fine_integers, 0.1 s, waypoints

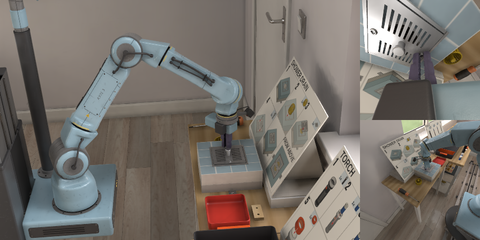R 578 -9 90, 0 0 -100, -69 72 0, 7. Base. Camera 404 -1583 1078, 1 87 -49, 100 -5 -5
57766,-940,8997,-11745,29093,1,730,0,0,0

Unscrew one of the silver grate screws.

57747,-915,8987,-15564,27261,9,41,6,8,1
